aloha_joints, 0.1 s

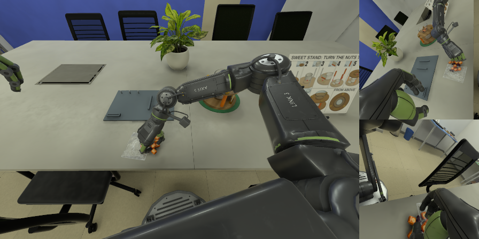R joints 96 26 -107 106 -58 48 127, 342 20 52, -1 0 -100, -46 89 0, 15, tips 18 26 106, 17 68 108, 7 44 74, -10 40 66, -21 39 60. L joints 125 67 -91 90 125 -89 -29, 425 314 339, 0 0 -100, -48 88 0, 29, tips 15 -25 125, 24 -68 125, 7 -69 125, -10 -40 66, -21 -39 59. Torso joints 292. Base. Head -16 50. Camera 96 -18 506, 61 -17 -77, -27 -96 0
[2.182, 1.176, -1.587, 1.571, 2.176, -1.560, -0.510, 0.30, 0.015, -0.025, 0.125, 0.024, -0.068, 0.125, 0.007, -0.069, 0.125, -0.010, -0.040, 0.066, -0.021, -0.039, 0.059, 1.678, 0.454, -1.872, 1.857, -1.017, 0.841, 2.213, 0.15, 0.018, 0.026, 0.106, 0.017, 0.068, 0.108, 0.007, 0.044, 0.074, -0.010, 0.040, 0.066, -0.021, 0.039, 0.060, 0.292, 0.000, 0.000, 0.000, -0.272, 0.879]

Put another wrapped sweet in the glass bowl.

[2.182, 1.176, -1.587, 1.572, 2.177, -1.559, -0.509, 0.30, 0.015, -0.025, 0.125, 0.024, -0.068, 0.125, 0.007, -0.069, 0.125, -0.010, -0.040, 0.065, -0.021, -0.039, 0.058, 1.627, 0.429, -1.878, 1.825, -1.029, 0.843, 2.146, 0.15, 0.018, 0.026, 0.106, 0.017, 0.068, 0.108, 0.007, 0.044, 0.073, -0.010, 0.040, 0.066, -0.021, 0.039, 0.059, 0.292, 0.000, 0.000, 0.000, -0.271, 0.879]
